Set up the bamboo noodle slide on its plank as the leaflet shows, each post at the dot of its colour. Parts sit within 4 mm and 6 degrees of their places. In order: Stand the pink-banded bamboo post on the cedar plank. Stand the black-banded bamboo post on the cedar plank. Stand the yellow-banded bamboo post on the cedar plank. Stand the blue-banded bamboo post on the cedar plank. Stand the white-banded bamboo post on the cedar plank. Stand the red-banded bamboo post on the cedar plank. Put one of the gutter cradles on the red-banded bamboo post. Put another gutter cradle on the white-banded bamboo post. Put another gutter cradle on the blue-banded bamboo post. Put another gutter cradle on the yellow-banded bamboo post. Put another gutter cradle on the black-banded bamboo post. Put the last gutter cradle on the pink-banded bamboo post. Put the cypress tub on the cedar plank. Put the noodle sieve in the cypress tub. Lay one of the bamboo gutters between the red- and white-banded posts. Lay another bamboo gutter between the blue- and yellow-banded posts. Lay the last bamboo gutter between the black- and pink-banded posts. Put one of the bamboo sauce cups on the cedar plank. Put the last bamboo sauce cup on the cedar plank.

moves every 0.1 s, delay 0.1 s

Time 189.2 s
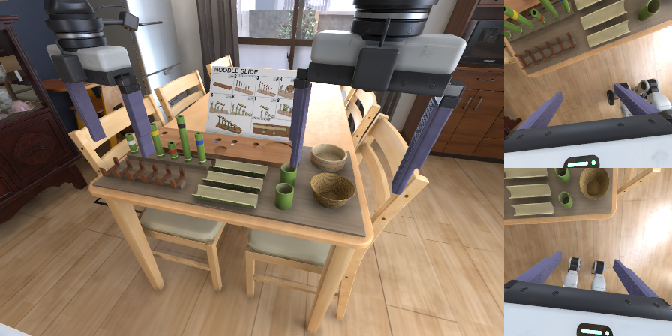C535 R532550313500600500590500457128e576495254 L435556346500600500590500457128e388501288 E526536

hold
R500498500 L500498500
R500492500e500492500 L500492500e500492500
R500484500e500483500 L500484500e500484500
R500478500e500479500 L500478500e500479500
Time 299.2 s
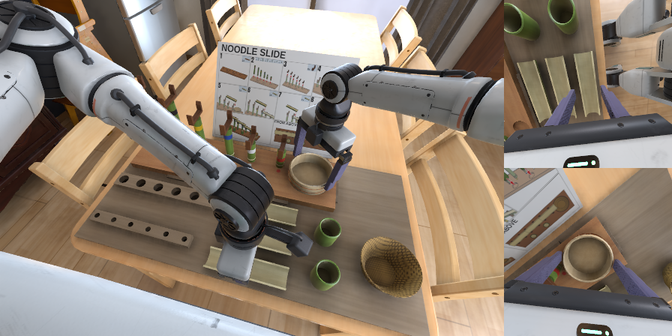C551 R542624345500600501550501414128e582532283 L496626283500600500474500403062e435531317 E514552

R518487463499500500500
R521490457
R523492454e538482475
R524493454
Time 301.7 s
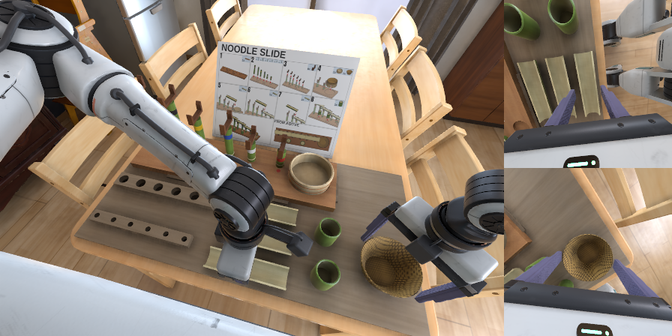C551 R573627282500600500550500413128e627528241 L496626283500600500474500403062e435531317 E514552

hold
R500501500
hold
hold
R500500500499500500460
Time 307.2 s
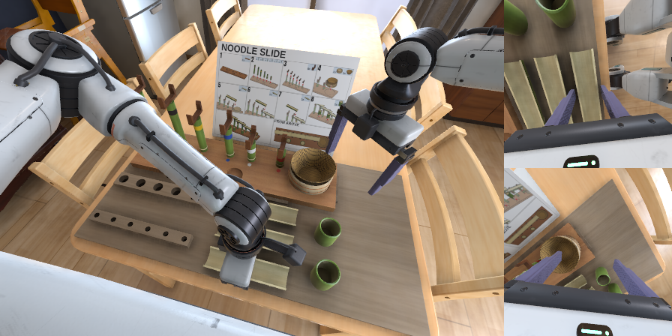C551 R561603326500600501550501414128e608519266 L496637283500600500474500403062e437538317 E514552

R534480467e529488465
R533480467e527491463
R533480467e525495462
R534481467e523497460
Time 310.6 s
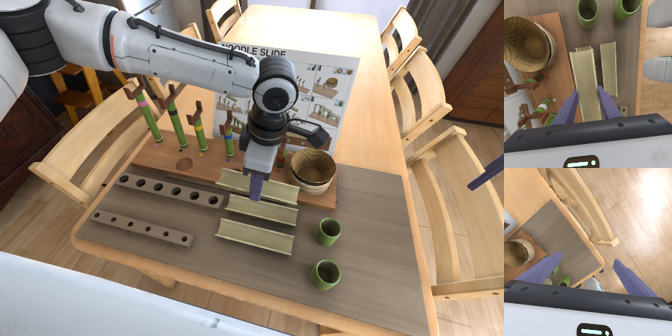C551 R601579286500600500550500414128e632520218 L504609326492600501474499403046e438522316 E514552

L509484549502500502500e521496499
L510485549502500502500
L510487549502500502500
L508493544502500502500
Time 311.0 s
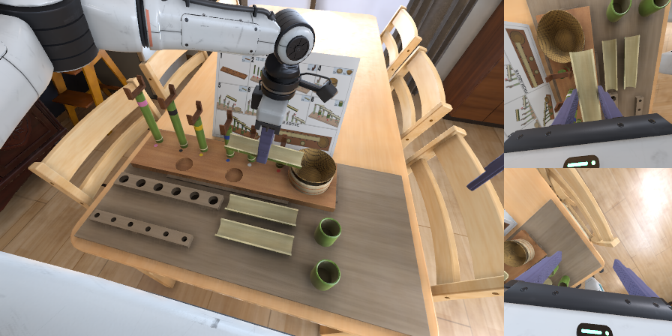C551 R601579286500600500550500414128e632520218 L508602347489599502474499403046e449523316 E514552

L506500536502500502500
L504506521
L502511507501500501500
R500500500 L500511501
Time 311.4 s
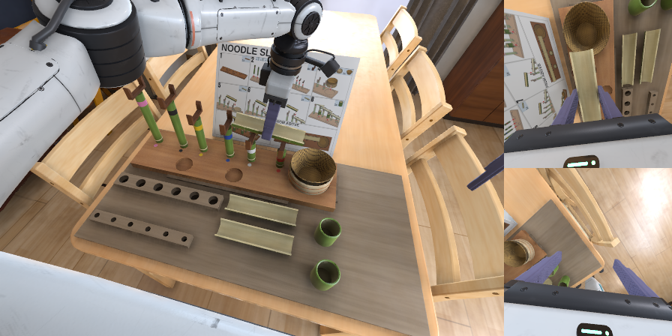C551 R601579286500600500550500414128e632520218 L510602360487599503474500403046e458527315 E514552

L500508500
L499505500
hold
L500500500
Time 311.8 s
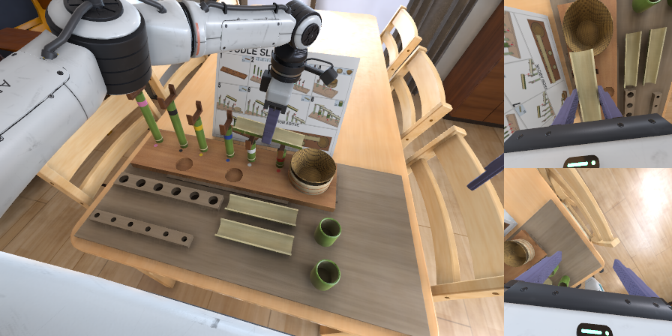C551 R601579286500600500550500414128e632520218 L510605360486599504474500403046e458528315 E514552

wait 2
L500504500
L500509500
L500512500e502504500
L500512500e503503500
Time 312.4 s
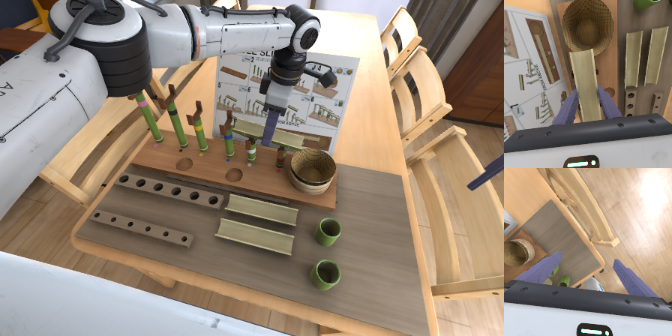C551 R601579286500600500550500414128e632520218 L510608360486599504474500403046e459529315 E514552

L500510500
L500508500500500500526
L500505500
hold
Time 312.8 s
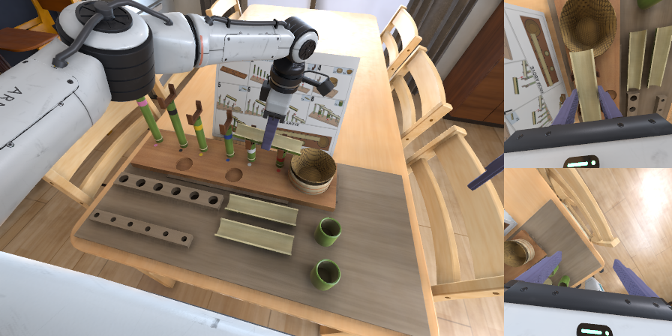C551 R601579286500600500550500414128e632520218 L510612360486599504474500403046e459531315 E514552

hold
hold
hold
hold
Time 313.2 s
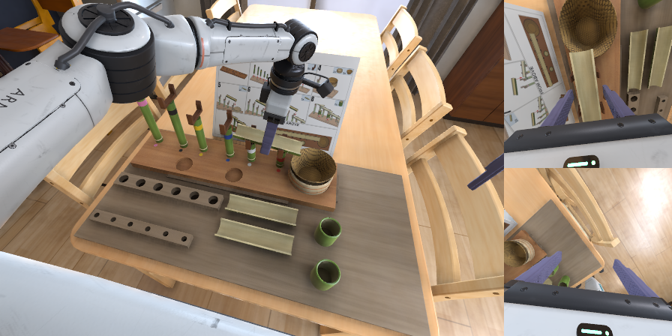C551 R601579286500600500550500414128e632520218 L510612360486599504474500403072e459531315 E514552

hold
L500491500
L500482498
L498479486500499498500
L495482473500499497490
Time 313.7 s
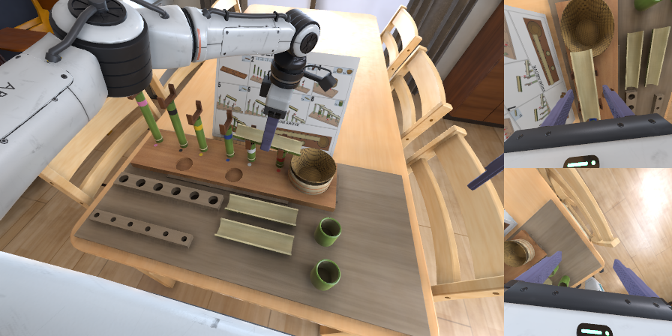C551 R601579286500600500550500414128e632520218 L510606357487599504474500403072e455527315 E514552

L492490460499500497500e465481503
L492499451498500497500
L491506447498500498500
L491511447498500498500
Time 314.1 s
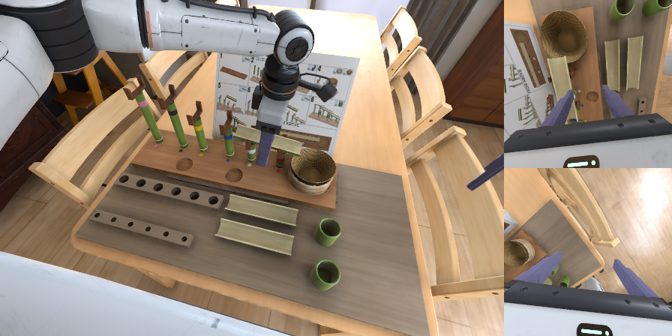C551 R601579286500600500550500414128e632520218 L506605337492600503474501403062e441521316 E514552

L492514448498500497500e481501500
L492517448498500497500e484500499
Re499496500 L492520449498500497500
L493523452498500497500
